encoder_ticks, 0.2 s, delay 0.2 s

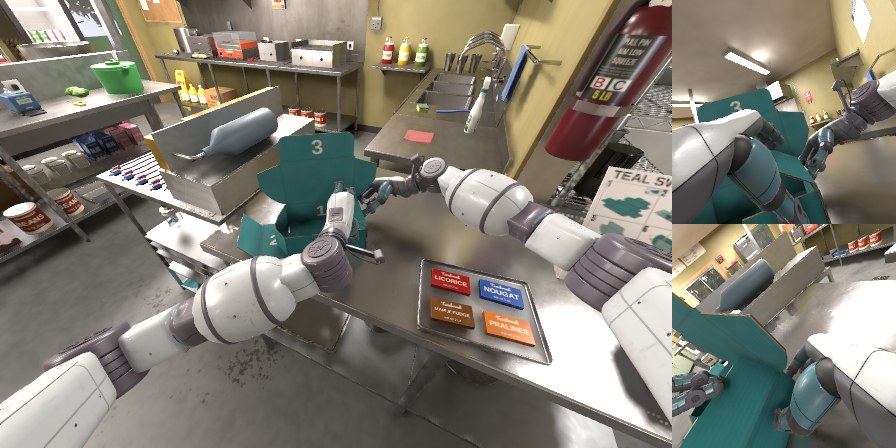R joints 89 36 -71 66 127 -58 9, 829 -76 61, -50 73 -46, 86 44 -24, 32, tips 18 25 153, 21 100 155, 9 54 92. L joints 64 30 -63 120 -23 -71 84, 733 -43 113, 69 -24 -68, -72 -12 -69, 113, tips 23 10 153, 30 -123 155, 6 -124 155. Torso joints 473. Base. Head 0 42. Camera 203 0 551, 74 0 -67, 0 -100 0
3057,2461,1237,2794,3494,1390,2148,32,18,25,153,21,100,155,9,54,92,2781,2387,1329,3416,1781,1242,3002,113,23,10,153,30,-123,155,6,-124,155,473,0,0,2048,2049,2526

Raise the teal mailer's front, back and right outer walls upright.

3057,2465,1235,2805,3491,1399,2157,28,22,25,153,22,91,154,9,54,91,2810,2384,1354,3402,1929,1222,2986,97,28,-3,155,30,-123,155,6,-124,155,472,0,0,2048,2049,2526
